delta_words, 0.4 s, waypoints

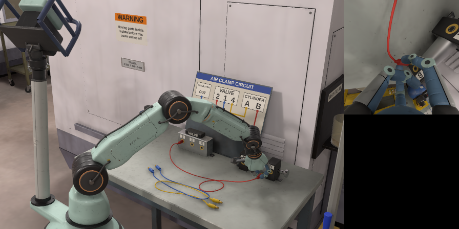R 362 903 1404, 25 91 34, 56 -42 71, 19, tips 0 28 101, 12 1 142, -12 1 142. Base. Camera 958, 0 40 92, 100 1 0

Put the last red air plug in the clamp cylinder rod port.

R right 10 down 6 away 15 tipaway 0 close 15t500500500i480497488m520497488 B500500500
